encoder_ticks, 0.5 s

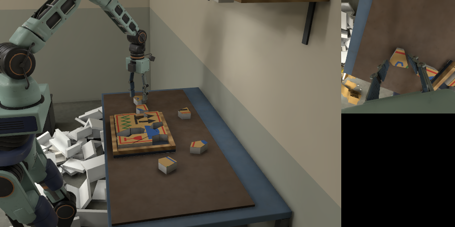R joints -35 47 3 89 -2 44 -4, 473 332 55, 0 0 -100, 68 -74 0, 67. Torso joints 422. Base. Camera 320 -1149 683, 18 88 -44, 98 -20 1
1649,2588,2077,3060,2020,2546,2002,67,422,0,0,2048

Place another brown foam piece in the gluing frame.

1650,2585,2077,3067,2020,2537,2001,33,422,0,0,2048
